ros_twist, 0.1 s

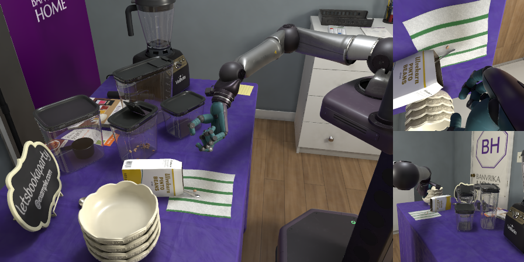R 250 572 175, -8 98 -16, -49 -18 -85, 13, tips 17 27 107, 18 66 108, 6 44 74, -10 40 66, -21 39 60. Camera -419 990 745, 70 -45 -56, -55 -83 -2

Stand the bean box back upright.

twist: {linear: {x: -0.001, y: 0.037, z: 0.018}, angular: {x: -0.34, y: 0.78, z: -0.82}}
gripper: {position: 0.013}
thumb: {thumb_x: 0.000, thumb_y: 0.000, thumb_z: 0.000}
index: {index_x: 0.000, index_y: 0.000, index_z: 0.000}
middle: {middle_x: 0.000, middle_y: 0.000, middle_z: 0.000}
ring: {ring_x: 0.000, ring_y: 0.000, ring_z: 0.000}
little: {little_x: 0.000, little_y: 0.000, little_z: 0.000}
